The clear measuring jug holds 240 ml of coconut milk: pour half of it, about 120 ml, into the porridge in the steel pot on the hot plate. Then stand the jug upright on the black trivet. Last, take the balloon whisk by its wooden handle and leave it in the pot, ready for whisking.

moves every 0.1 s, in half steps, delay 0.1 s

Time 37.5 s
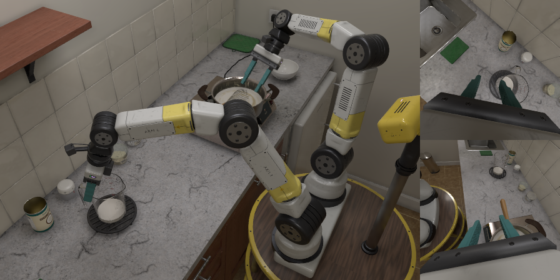C542 R537722573450578462420475554051e620658526 L407738458466594501503500600050e519671458

hold
hold
hold
hold
hold
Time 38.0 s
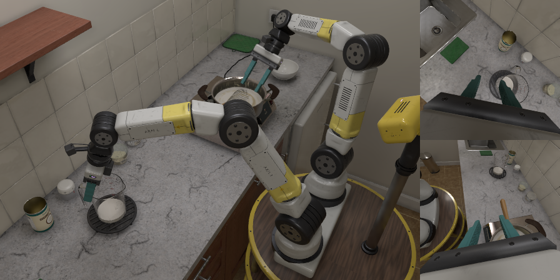C542 R537722573450578462420475554051e620658526 L407738458466594501503500600050e519671458

hold
hold
hold
hold
hold
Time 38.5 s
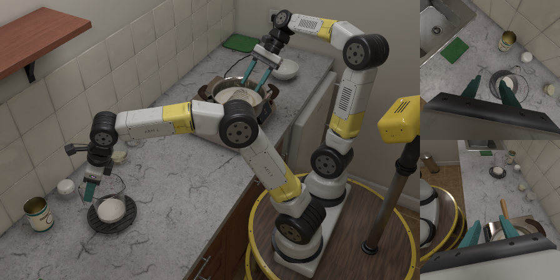C542 R537722573450578462420475554051e620658526 L407738458466594501503500600050e519671458

done
